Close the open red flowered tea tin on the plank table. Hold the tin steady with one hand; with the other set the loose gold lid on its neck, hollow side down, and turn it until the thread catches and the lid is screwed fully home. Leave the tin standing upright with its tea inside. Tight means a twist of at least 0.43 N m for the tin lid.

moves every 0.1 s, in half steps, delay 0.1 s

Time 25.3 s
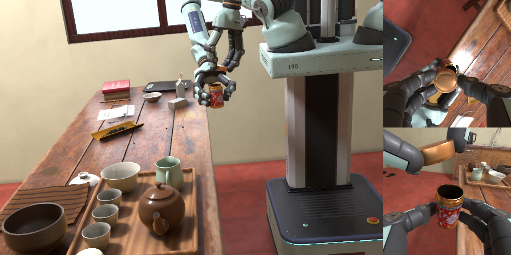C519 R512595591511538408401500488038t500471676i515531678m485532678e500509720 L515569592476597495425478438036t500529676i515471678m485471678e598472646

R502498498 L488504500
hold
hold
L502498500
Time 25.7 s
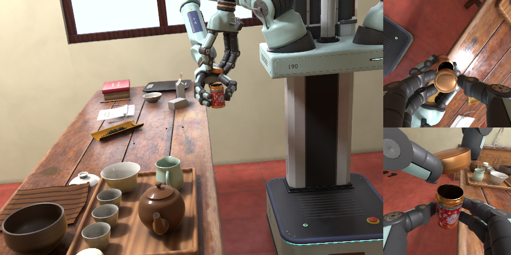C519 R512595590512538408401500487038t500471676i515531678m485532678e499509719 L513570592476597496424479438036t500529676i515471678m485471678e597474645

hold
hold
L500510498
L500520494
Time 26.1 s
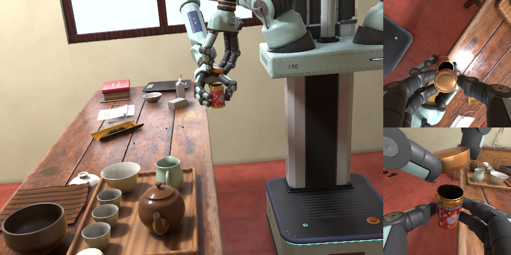C519 R512595590512538408401500487038t500471676i515531678m485532678e499509719 L513570592476597495424479438036t500529676i515471678m485471678e597474645

L500526492
L500528492
L500528494
L502524494502500500500
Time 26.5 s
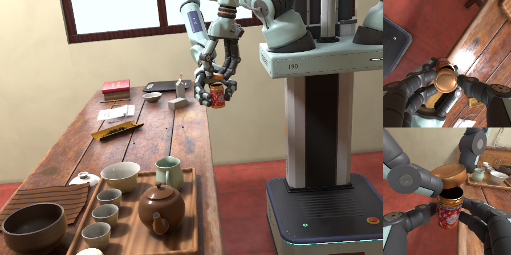C519 R512595590512538408401500487038t500471676i515531678m485532678e499509719 L513577590476597496424479438036t500529676i515471678m485471678e595477644

L500520496
L496518498
L492512500
L490506498
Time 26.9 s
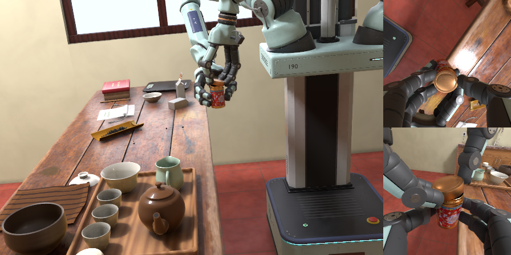C519 R512595590512538408401500487038t500471676i515531678m485532678e499509719 L512580589476597496424479438036t500529676i515471678m485471678e594479642

L490502498500500498500
L486500498500500492500
L486500498502500484500t500471489
L488500498504500478500
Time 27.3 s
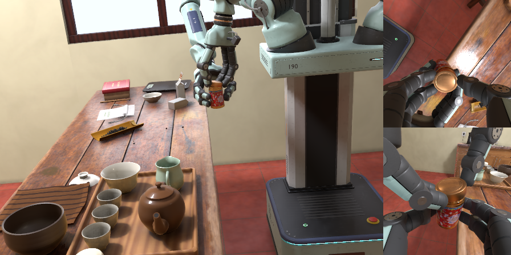C519 R511595590512538408401500488038t500472675i515532678m485533678e499508719 L510581589483599497423485438036t500529676i515470678m485471678e591485640

L492502498504500476500
L494502498504500478500
L498504500504500484500
L502504500
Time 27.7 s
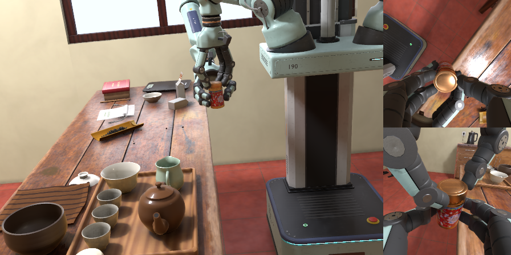C519 R512595590512538408401500488038t500472675i515532678m485533678e499508719 L510582589499600501422500437036t500529676i515471678m485471678e587498632

L504502502
L506502502
hold
hold
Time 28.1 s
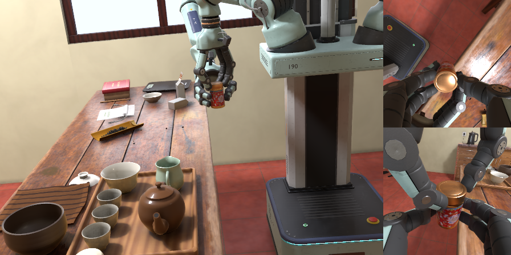C519 R512595590512538408401500487038t500472675i515531678m485533678e499509719 L511582589499600501422500437036t500529676i515471677m485471678e587498632

hold
hold
hold
L500502500500524500500
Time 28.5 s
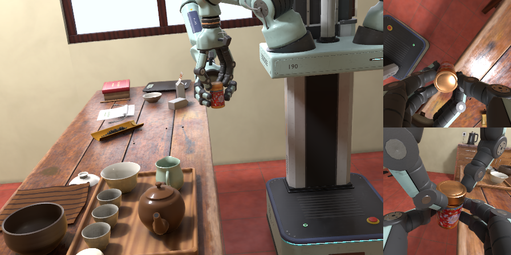C519 R512595590512538408401499487038t500472675i515531678m485532678e499509720 L511582589499600501422500437036t500529676i515471677m485471678e587498632

L500502502500550500500
L500502502500570500500
L500502502498584502500
L500502502500592502500
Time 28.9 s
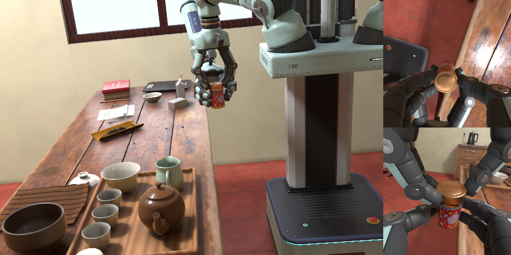C519 R512596590512538408401499487038t500472675i515531678m485532678e499509720 L511582589500600501402500481036t500529676i515471677m485471678e588497630

L502502502500594502500
L502502502500594502500
L502502502500594502500
L502502502500592500500
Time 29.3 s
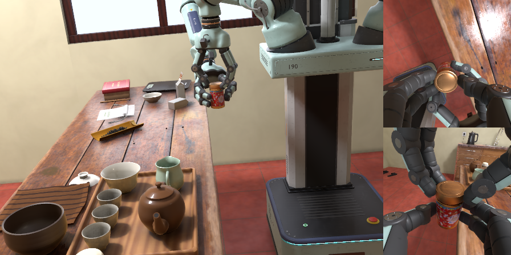C519 R512596590512538408401499487038t500472675i515531678m485532678e499509720 L511582590500600500409500541036t500530677i515471677m485472677e589495628

L502502502500592502500
L502502502500594502500
L502502502502594500500
L502502500502592500500
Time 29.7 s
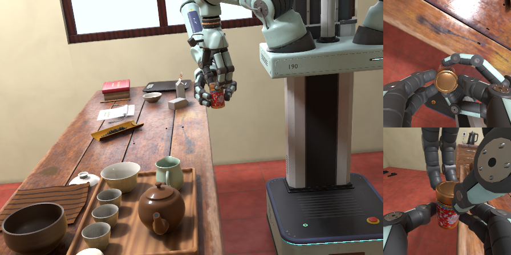C519 R512595591512538408401499487038t500472675i515531678m485532678e499509720 L511582590500600500456500590036t500530677i515471677m485472677e591492624

L502504500502592502500
L504502502500594502500
L504502502500594500500
L502502500502592500500
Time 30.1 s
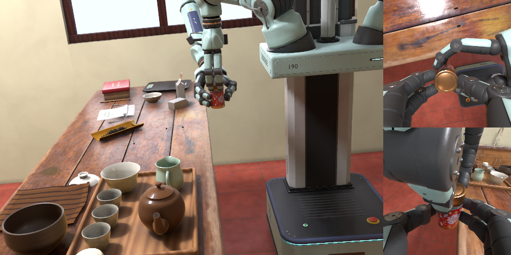C519 R512595591512538408401500487038t500472675i515531678m485532678e499509719 L512582590500600500533500595036t500530677i515471677m485472677e593491620

L502504498502592500500
L502504498500592500500
L502502500500590500500
L502502500502590500500
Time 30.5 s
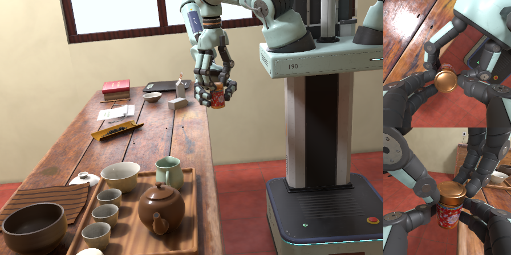C519 R512595590512538408401500487038t500472675i515531678m485532678e499509719 L512582590500600500585500553036t500530677i515471677m485472677e594491616

L502502498502588500500
L502504498500588500500
L502504500500590500500
L500502500500590500500
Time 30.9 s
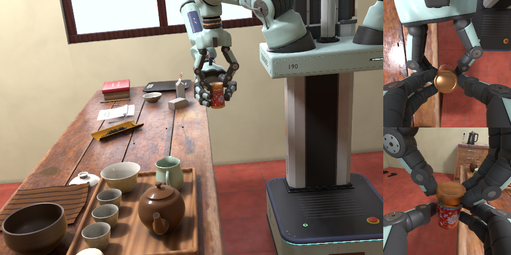C519 R512596590512538408401500487038t500472675i515531678m485532678e499509720 L512583589500600500599500489036t500529677i515471677m485472677e595492612

L500502498500588500500
L500502498500586500500
L500502498502586502500
L500504500502586502500
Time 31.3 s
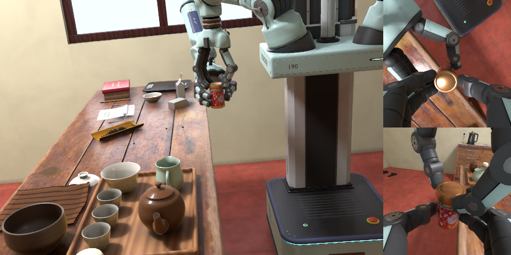C519 R512595590512538408401499487038t500472675i515531678m485532678e499509720 L512583589500600500578500437036t500530677i515471677m485472677e596493610

L500502500500584500500
L500502500500584500500
L498504500500586500500e504516476
L500504500500586500500e509522462
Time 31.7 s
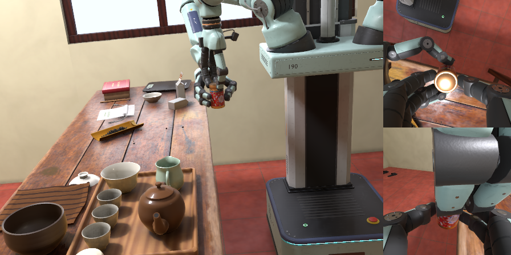C519 R512595591512538408401500487038t500472675i515531678m485532678e499509720 L511583589500600501525501403036t500530677i515471677m485472677e596494608

L500502500500588500500e513528458
L500502502500588502500e507530460
L498502502500578502500
L500502500500562500500
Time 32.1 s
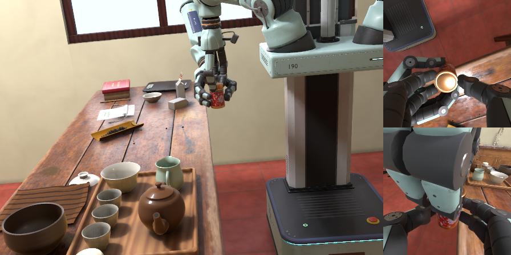C519 R512596590512538408401500487038t500472675i515531678m485532678e499509719 L511583589499600500462500408036t500530677i515471677m485472677e598499600

L500502500500538500500
hold
L502502500500502500500
hold
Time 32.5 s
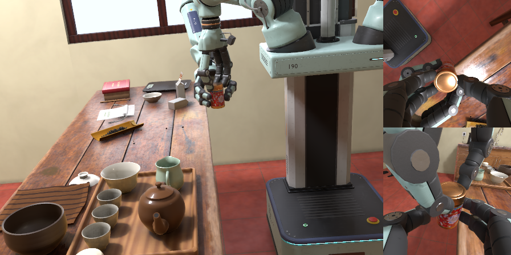C519 R512595590512538408401500487038t500472675i515531678m485532678e499509719 L511583589500600500441500420036t500530677i515471677m485472677e599500599

Lt500474490i500521493m500521493
L500502500500500500500t500489497i500509498m500509498
L500502500500502500500t500501500i500500501m500500501
Li500499500m500499500
L502502498500498500500
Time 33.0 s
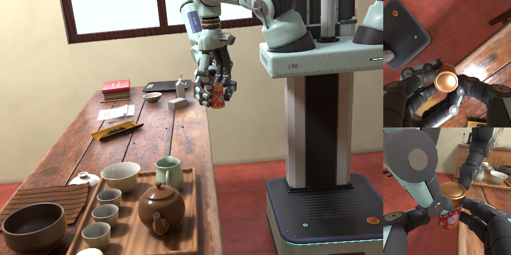C519 R512596590512538408401500487038t500472675i515531678m485532678e499509719 L511583589500600500439500420039t500531677i515470678m485470678e599500599

L502502498t500500499i500499499m500499499
L500500500500496500500t500501500i500498500m500498500
L500500500500494500500t500506500i500494500m500494500
L502500500500490500500t500508500i500492500m500492500
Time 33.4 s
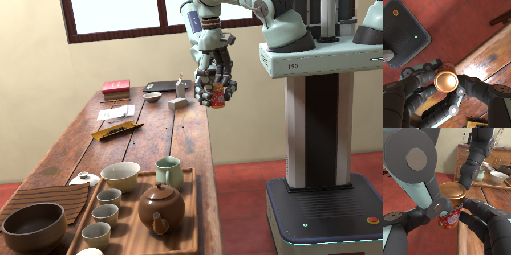C519 R512595590512538408401500487038t500472675i515531678m485532678e499509719 L511583589500600501441500419043t500533677i515468677m485468678e598500599

L502498498500472500500m500495500
L502498498500448500500t500502500i500498500
L502498500500428500500
L502500500500416498500e494484524
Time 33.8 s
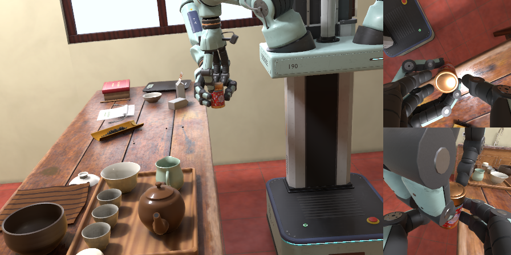C519 R512595590512538408401500487038t500472675i515531678m485532678e499509719 L511583589499600500473500404054t500539677i515462677m485463678e599499599

L502500500502410498500e487476540
L502498500500408500500e485472544
L502498498500408500500e487474548
L502498498500408500500e489482544
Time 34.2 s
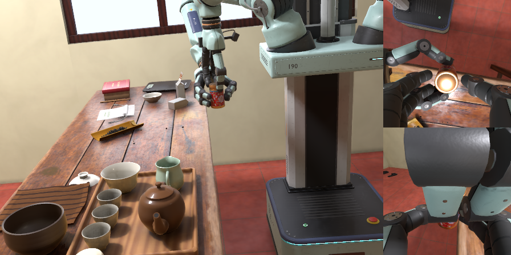C519 R512595590512538408401500487038t500472675i515531678m485532678e499509719 L512583589500600501531501405053t500539677i515463677m485463678e597495606

L502498500500410500500
L502500502500412500500
L504500500500412500500
L502500502500412498500
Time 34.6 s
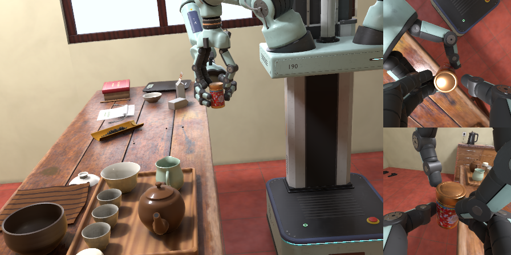C519 R512595590512538408401500487038t500472675i515531678m485532678e499509719 L512583589499600501588501452053t500539677i515463677m485463678e595491613

L502500502500412498500
L502500502500410500500
L502500502500410500500
L502500502500412500500
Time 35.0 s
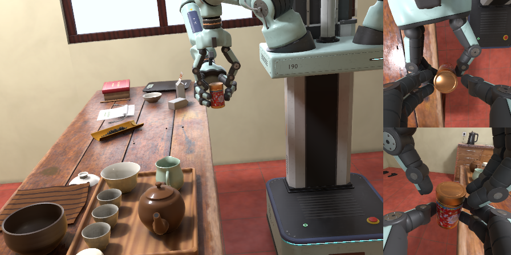C519 R512595590512538408401500487038t500472675i515531678m485532678e499509719 L512583589500600500600500509053t500539677i515463677m485463678e594491616

L500500502500418500500
L500498502500428500500
L500500500500450500500
L500500502500478500500
